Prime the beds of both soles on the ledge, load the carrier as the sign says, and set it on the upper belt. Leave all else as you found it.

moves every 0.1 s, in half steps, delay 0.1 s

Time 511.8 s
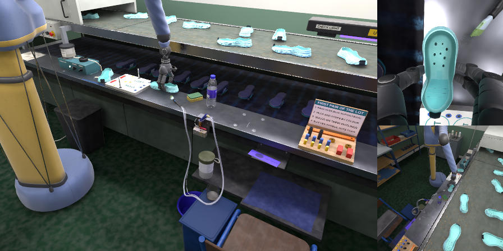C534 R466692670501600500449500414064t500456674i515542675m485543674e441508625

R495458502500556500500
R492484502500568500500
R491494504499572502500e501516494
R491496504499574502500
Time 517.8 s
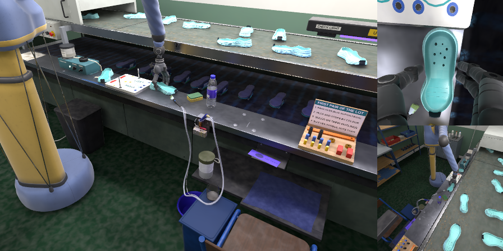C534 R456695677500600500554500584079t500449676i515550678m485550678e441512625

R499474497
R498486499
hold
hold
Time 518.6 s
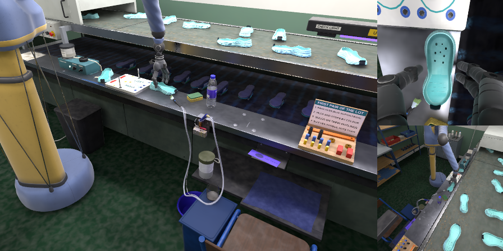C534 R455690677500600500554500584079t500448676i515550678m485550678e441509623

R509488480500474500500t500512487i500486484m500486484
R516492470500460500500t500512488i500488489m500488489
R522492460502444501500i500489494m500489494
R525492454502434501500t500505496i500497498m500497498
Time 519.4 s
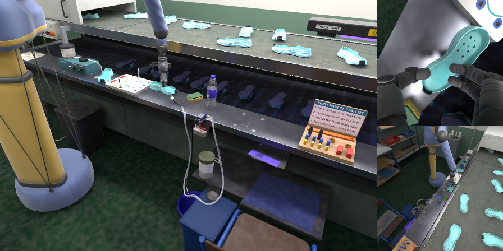C534 R463687663500600500489500599036t500469659i515528660m485528660e440502620

R526492453502430501500t500502499i500499500m500499500
R526492453503430499500t500506497i500498499m500498499
R525494450501430498500t500503499i500501500m500501500
R526494448500430500500t500501500
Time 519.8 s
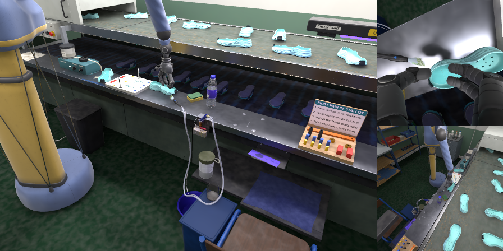C534 R469686654500600501441499581032t500471658i515525660m485525660e439498618

R525496450500430500500
R526496453501430498500
R526498453501430498500
R527496451500430500500
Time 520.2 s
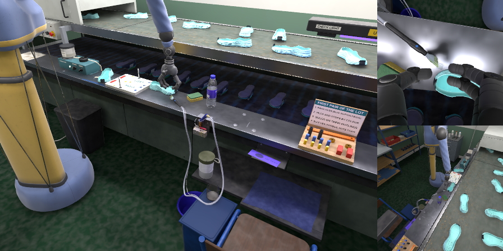C534 R474686643499600500409499541031t500472658i515526660m485526660e439496619

R524498452500430500500
R526498453501432498500
R522498455501436498500
R520496459501444498500
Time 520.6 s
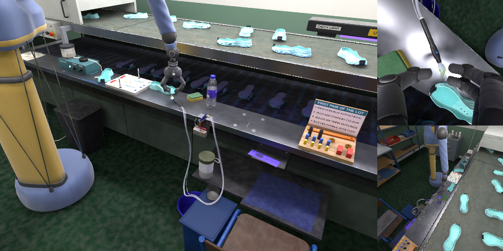C534 R480686633499600500400499491031t500472658i515526660m485526660e439496620

R516498466500454500500
R512502474500464500500
R506508485500478500500
R502512492501490498500
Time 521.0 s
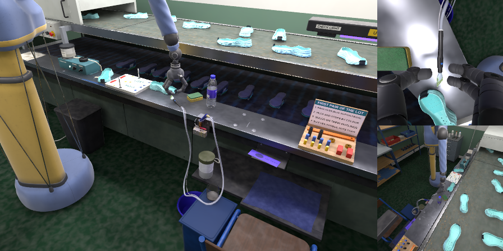C534 R484686626499600499410499457031t500472658i515526660m485526660e440497622

hold
R498500499500500500500
hold
hold
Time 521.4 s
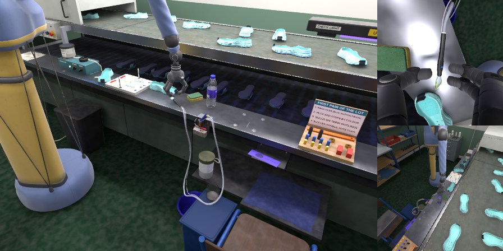C534 R485688625499600500412499453031t500472658i515526660m485526660e440499622

hold
R490504497
R481512494501502498500
R468522492501504498500
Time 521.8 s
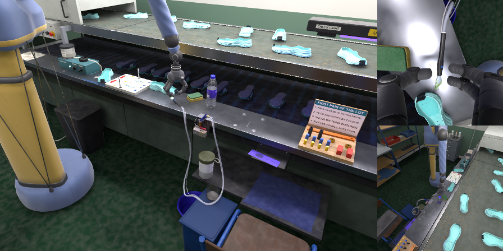C534 R484689625499600500412499453031t500472658i515526660m485526660e440499622

R459530491501504498500
R464534492500504500500
R473530492500504500500
R484522496
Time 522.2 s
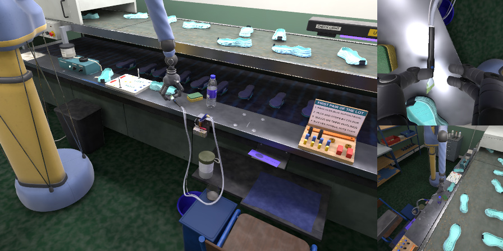C534 R477695624500600500411500455031t500472658i515526660m485526660e440503623

R490514497
R496504498
hold
hold
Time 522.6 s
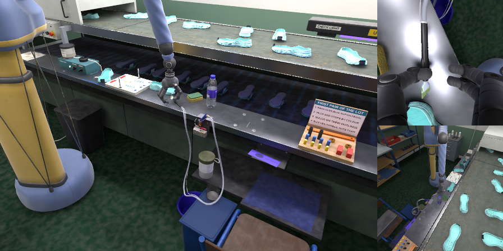C534 R476699623500600500410500456031t500472658i515526660m485526660e440506623

hold
R500500500
R501504498
R499504497t500500501
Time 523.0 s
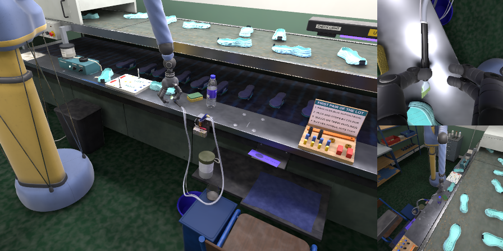C534 R476699623500600500410500456031t500472658i515526660m485526660e440507623

R498504499
R498496499
hold
Rt500498501
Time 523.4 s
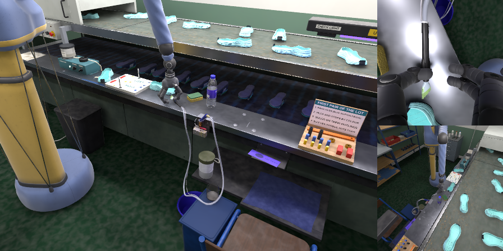C534 R476699623500600500410501456031t500473658i515526660m485526660e440507623

hold
hold
hold
R498500499
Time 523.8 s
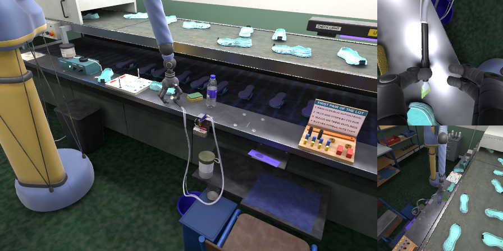C534 R476699623500600500410500456032t500472659i515526660m485526660e440507623

hold
R498490499
R498480499
R498482499
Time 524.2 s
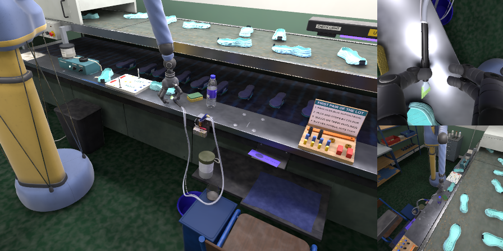C534 R476699623500600500410500456032t500472659i515526660m485526660e440507623

Rt500501500
hold
hold
hold
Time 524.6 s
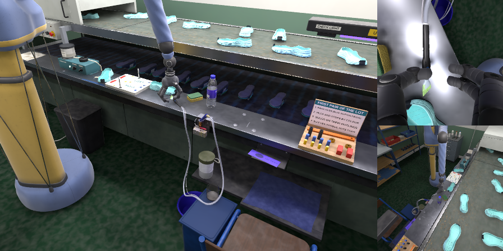C534 R476697623500600500410500456032t500472659i515526660m485526660e440505623

hold
R506496494501500498500
R517496489502500496500
R530496482504498493500
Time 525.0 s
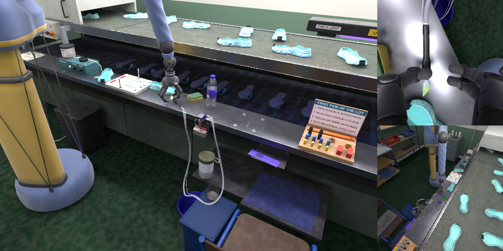C534 R476697623500600500410501456031t500472659i515526660m485526660e440505623

R538496480505498491500
R544498478504500488500
R542502477504500488500
R527516483
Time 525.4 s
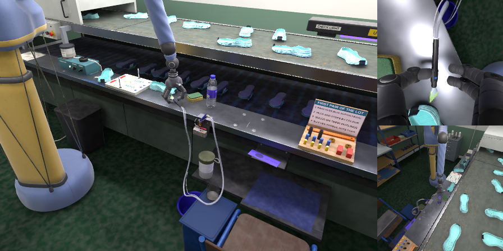C534 R484697619506600503411507455031t500472659i515526660m485526660e440506623

R511526492502500496500
R501526498
R498514499
R498504499
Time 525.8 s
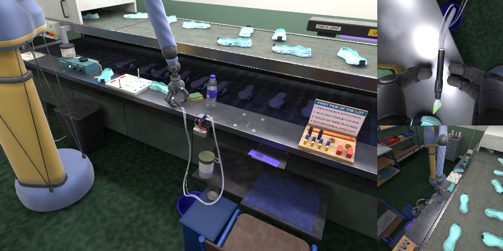C534 R489702617509600504411510455031t500472659i515526660m485526660e441512623

hold
Ri500501501m500501501
hold
Rt500504500i500497501m500497501
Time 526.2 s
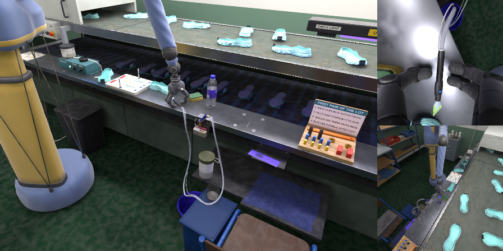C534 R489703617509599504411510455031t500472659i515526659m485526659e441513623

Rt500505500i500496501m500496501
Rt500505500i500496501m500495501
Rt500504500i500495500m500495500
Ri500495500m500495500
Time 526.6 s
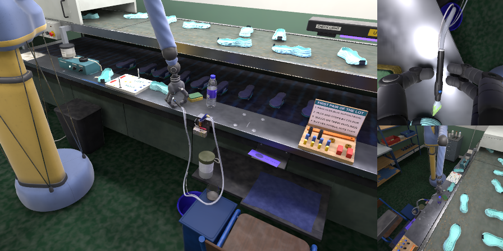C534 R489702617509599504411510455023t500477659i515523660m485522660e441513623

Rt500503500i500495500m500495500
Rt500503499i500495500m500495500
Rt500504499i500496500m500495500
Rt500504500i500496501m500495501
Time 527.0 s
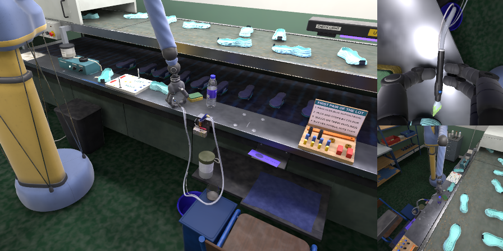C534 R489703617509599504411510455014t500480659i515517660m485516660e441513623

Rt500499500i500496500m500501500
Rt500502498i500498499m500498499
Rt500510493i500493495m500492495
Rt500517490i500488493m500487493
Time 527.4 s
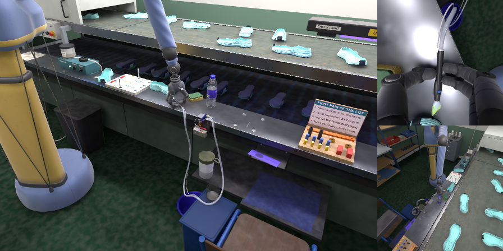C534 R489703617509599504411510455011t500481659i515514660m485514660e441513623

Rt500518489i500487492m500486492
Ri500486492m500485492
R498498499t500517490i500485492
hold
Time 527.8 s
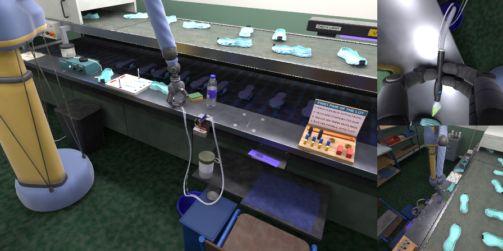C534 R489703617509599504411510455006t500484657i515513659m485513659e441513624

R498500499
hold
hold
hold
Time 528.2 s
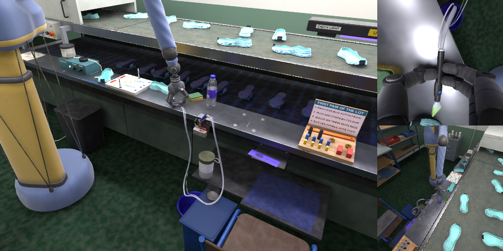C534 R489703617509599504411510455006t500484657i515513659m485513659e441513624

hold
R497488501
R496474503500498500500
R497450510496496498500
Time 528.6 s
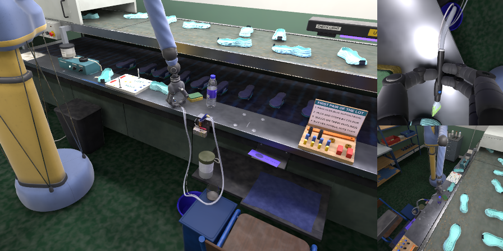C534 R489702617509599504411510455006t500484657i515513659m485513659e441513623

R497432523492494493500
R494428545483486489500
R490436565475480484500
R488446577469476481500
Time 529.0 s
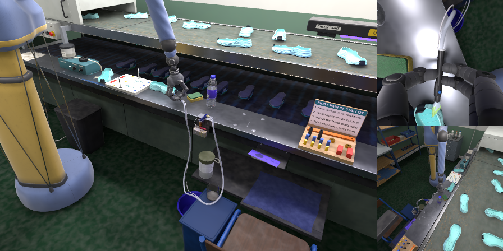C534 R488691622514599499414511450006t500484657i515513659m485513659e440500623

R487452584465474481500
R487456586463474480500
R487458586466474479500
R487460579468474480500
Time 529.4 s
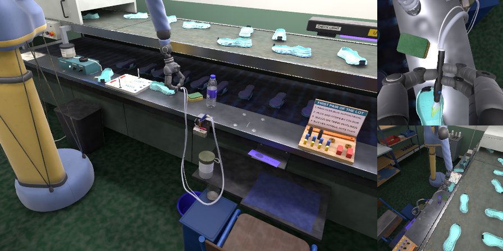C534 R486680638529594480426509433006t500484657i515513659m485513659e440496624

R489464571469478481500
R489480558475482484500
R491498541482486488500
R495510522490492493500
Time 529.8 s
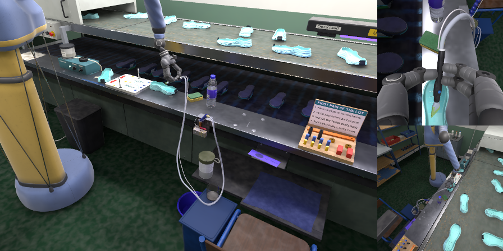C534 R485674653544584468439502421006t500484657i515513659m485513659e441505627

R496512507
R498506499
R496500498498500499500
R496498498
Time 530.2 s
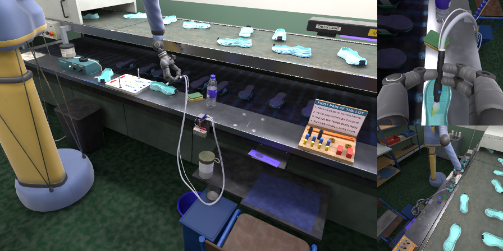C534 R484676656547581466441500419006t500484657i515513659m485513659e441511628

hold
hold
hold
hold
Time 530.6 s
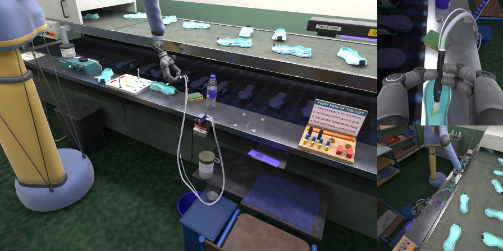C534 R484676656547581465441499419006t500484657i515513659m485513659e441512629

R499504497499498497500
R499514497499496493500
R499524497500496491500
R499526497500496491500
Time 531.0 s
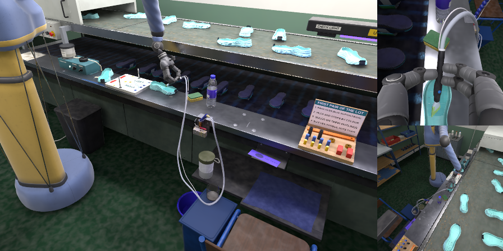C534 R485678656549580466442500418006t500484657i515513659m485513659e441514629

R499520497499496493500
R496512500
R485502506t500516490i500484490
R473498513
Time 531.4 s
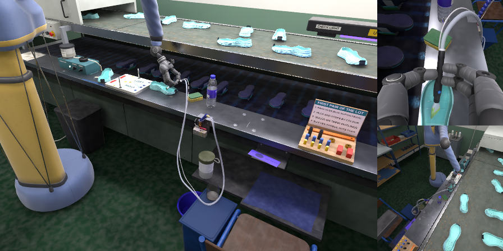C534 R485683655553578466444503417006t500484657i515513660m485512659e441519630

R459494521
R451494528
R450494530
R451494528
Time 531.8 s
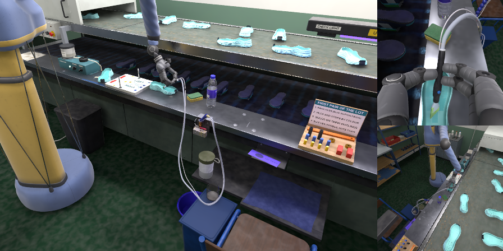C534 R478682660553578467444503417006t500484658i515513660m485512659e441521631

R451492528
R451492528
R455494524
R466496516
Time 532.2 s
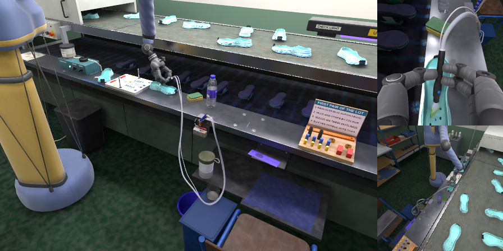C534 R468682666553578467444503417006t500484658i515513660m485512659e440525633

R482496508
hold
R496494500
R499494497
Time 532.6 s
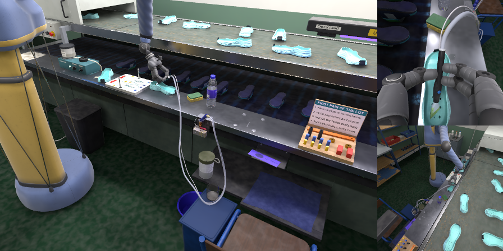C534 R464681668553578467444503417006t500484658i515513660m485512659e440528634

R508494493
R522494485
R543496471
R561500458
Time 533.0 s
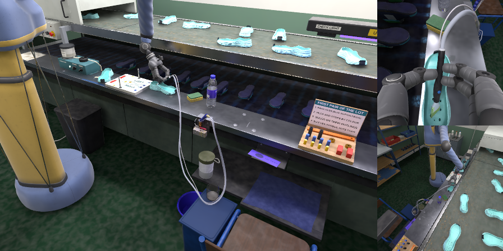C534 R466681667553578467444503417006t500484658i515513659m485512659e440526633

R571502452
R568502455
R553500465
R534498480
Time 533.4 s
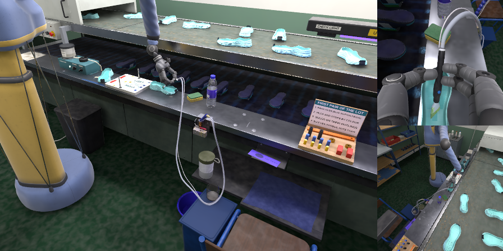C534 R480682658553577466444502417006t500484658i515513659m485512659e441520631

R514500492
R502502496
hold
Rt500516491i500483489m500486494
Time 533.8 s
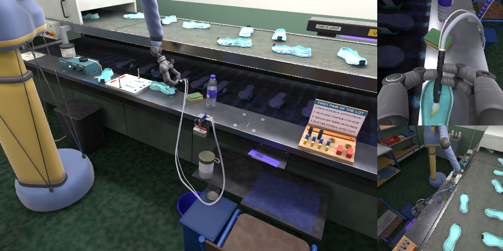C534 R485683656553578467444503417006t500484658i515513659m485512659e441519630

R499498497
hold
hold
hold
